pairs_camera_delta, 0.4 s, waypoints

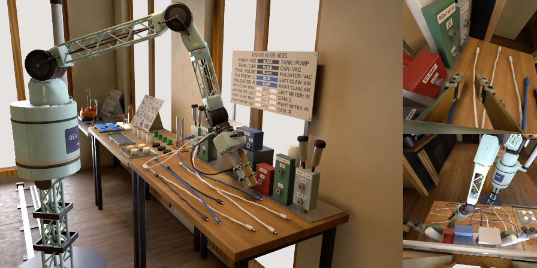R 213 210 1483, 42 86 -28, -74 14 -66, 31. Base. Camera 639, 2 -97 -24

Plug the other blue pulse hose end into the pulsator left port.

position x=+32 y=+47 z=+21 rotation rx=-3.3 ry=-0.8 rz=-3.5 grip=-3 | base forward=+0 left=+0 turn_left=+0.0
